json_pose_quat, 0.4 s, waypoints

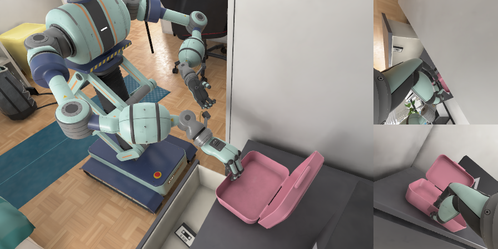R 781 -212 751, 36 -6 -93, 92 -13 36, 1, tips 16 35 124, 21 51 126, 4 51 125, -12 51 120. L 565 45 803, 71 -50 50, -40 29 87, 44, tips 15 -17 124, 21 -76 125, 4 -76 125, -12 -77 121. Camera 923 -615 1385, -43 57 -70, 85 51 -10
{"right": {"position": [0.781, -0.212, 0.751], "rotation": [0.143, 0.741, 0.646, 0.118], "gripper": 0.001, "thumb": [0.016, 0.035, 0.124], "index": [0.021, 0.051, 0.126], "middle": [0.004, 0.051, 0.125], "ring": [-0.012, 0.051, 0.120]}, "left": {"position": [0.565, 0.045, 0.803], "rotation": [0.768, 0.444, 0.235, 0.397], "gripper": 0.044, "thumb": [0.015, -0.017, 0.124], "index": [0.021, -0.076, 0.125], "middle": [0.004, -0.076, 0.125], "ring": [-0.012, -0.077, 0.121]}}

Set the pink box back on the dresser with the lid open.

{"right": {"position": [0.779, -0.212, 0.766], "rotation": [0.143, 0.741, 0.646, 0.119], "gripper": 0.019, "thumb": [0.016, 0.025, 0.124], "index": [0.021, 0.063, 0.124], "middle": [0.004, 0.063, 0.125], "ring": [-0.012, 0.061, 0.121]}, "left": {"index": [0.021, -0.075, 0.125], "ring": [-0.012, -0.077, 0.122]}}
